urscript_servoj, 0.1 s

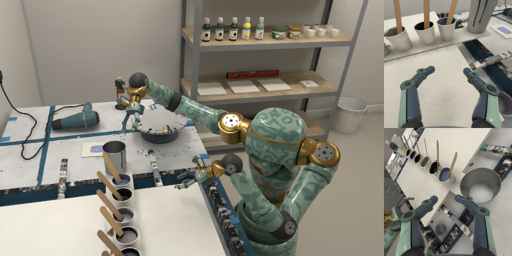R joints 77 96 -28 97 -68 79 -68, 389 -399 245, 70 29 -65, -5 -90 -44, 23, tips 0 -20 96, 0 14 96. L joints 70 -4 -47 109 -141 78 -80, 417 -185 150, 43 -78 -45, -90 -42 -12, 39, tips 0 27 96, 0 -23 97. Torso joints 177. Camera 1117 250 850, -74 -42 -52, -52 85 5
servoj([1.3501, 1.6819, -0.4841, 1.6965, -1.1891, 1.3827, -1.1886]) # right
rq_move(185) # right
set_thumb([0.000, -0.020, 0.096]) # right
set_index([0.000, 0.014, 0.096]) # right
servoj([1.2258, -0.0744, -0.8247, 1.8979, -2.4650, 1.3637, -1.3902]) # left
rq_move(135) # left
set_thumb([0.000, 0.027, 0.096]) # left
set_index([0.000, -0.023, 0.097]) # left
set_torso([0.177])

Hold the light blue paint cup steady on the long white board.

servoj([1.3686, 1.5471, -0.4382, 1.5196, -1.2528, 1.4418, -1.2246]) # right
rq_move(241) # right
set_thumb([0.000, -0.008, 0.093]) # right
set_index([0.000, -0.001, 0.090]) # right
servoj([1.3709, -0.2054, -0.9236, 1.6416, -2.5219, 1.3234, -1.2312]) # left
rq_move(99) # left
set_thumb([0.000, 0.032, 0.097]) # left
set_index([0.000, -0.031, 0.097]) # left
